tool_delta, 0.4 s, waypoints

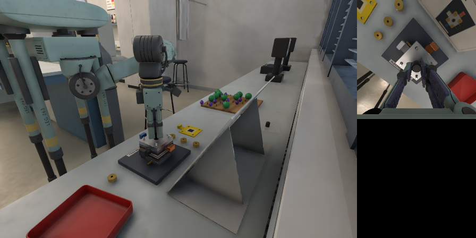R -78 271 502, 0 100 0, 17 0 -99, 20. Base. Camera 386, 0 42 91, 100 1 0

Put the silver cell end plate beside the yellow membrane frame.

R505496467500500500480 B500500500
